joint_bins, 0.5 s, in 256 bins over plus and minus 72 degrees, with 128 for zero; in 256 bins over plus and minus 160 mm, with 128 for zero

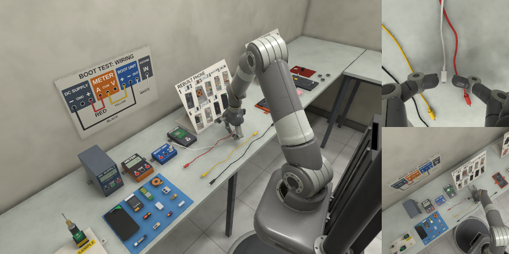R joints 25 31 -19 113 7 41 -31, 445 -333 851, 4 -3 -100, 82 -57 5, 21, tips 0 -23 158, 30 125 156, 0 21 160, -30 125 157. Torso joints 717. Base. Camera 84 592 1721, 43 -64 -63, -85 -52 -6

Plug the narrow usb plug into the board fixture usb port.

130 134 131 128 132 122 127 36 128 128 128 128 128 128 128 128 128 128 128 128 128 128 128 128
